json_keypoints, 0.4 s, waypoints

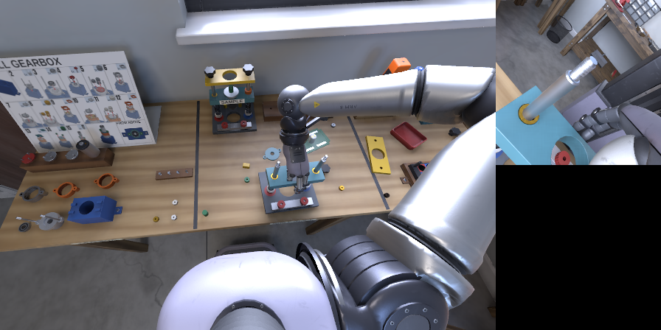R 318 -159 131, 5 -4 -100, -100 -5 -5, 73, tips 12 -4 104, 20 82 105, 5 82 106, -8 34 54. Base. Head -6 63. Camera 114 -8 615, 45 -4 -89, -10 -99 0
{"arm": {"points": [311.9, -154.1, 250.7, 364.1, -156.5, 133.1, 271.4, -160.7, 128.7], "thumb": [12.3, -3.9, 104.5], "index": [20.3, 81.6, 105.5], "middle": [5.0, 81.8, 105.6], "ring": [-8.2, 33.6, 54.2]}, "base": [0.0, 0.0, 0.000], "head": [-0.100, 1.098]}

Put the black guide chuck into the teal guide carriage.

{"arm": {"points": [340.0, -162.8, 282.6, 393.2, -165.2, 165.4, 300.2, -169.4, 160.4], "thumb": [12.3, -3.0, 104.5], "index": [20.3, 81.8, 105.5], "middle": [4.9, 82.9, 105.6], "ring": [-8.2, 33.7, 54.8]}, "base": [-0.1, 0.0, 0.000], "head": [-0.099, 1.096]}
